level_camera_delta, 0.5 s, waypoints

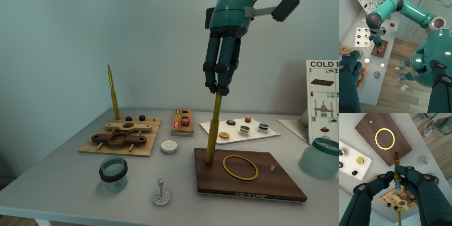R 104 63 276, 0 100 1, -66 0 -75, 0, tips 0 -9 146, 12 7 147, -12 7 146. L -125 -328 164, 69 72 -6, 9 -17 -98, 126, tips 0 75 145, 12 -74 147, -12 -74 147. Base. Head -9 24. Camera 1053, 0 41 91, 100 0 0

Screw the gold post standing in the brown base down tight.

R501500496499624501500t500508496i500493497m500496498 L500499499 B500500500 E499500
